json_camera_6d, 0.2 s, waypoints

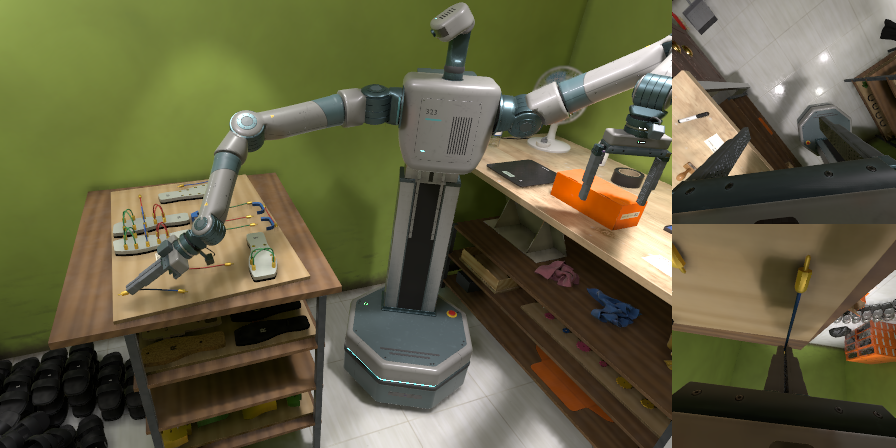R -547 172 1175, -79 61 -1, 38 49 -79, 3. L 690 -67 1089, -4 86 51, -99 -10 8, 128. Base. Camera 833, 4 -86 -51
{"right": {"position": [-0.547, 0.172, 1.175], "rotation": [0.476, 0.628, 0.615, 0.379, 0.485, -0.788], "gripper": 0.003}, "left": {"position": [0.690, -0.067, 1.089], "rotation": [-0.124, 0.500, -0.857, -0.991, -0.100, 0.085], "gripper": 0.128}, "base": [0.000, 0.000, 0.000]}

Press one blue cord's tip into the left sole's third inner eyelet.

{"right": {"position": [-0.540, 0.130, 1.156], "rotation": [0.612, 0.508, 0.607, 0.391, 0.472, -0.790], "gripper": 0.000}, "left": {"position": [0.690, -0.068, 1.090], "rotation": [-0.123, 0.498, -0.858, -0.991, -0.101, 0.084], "gripper": 0.128}, "base": [0.000, 0.000, 0.000]}
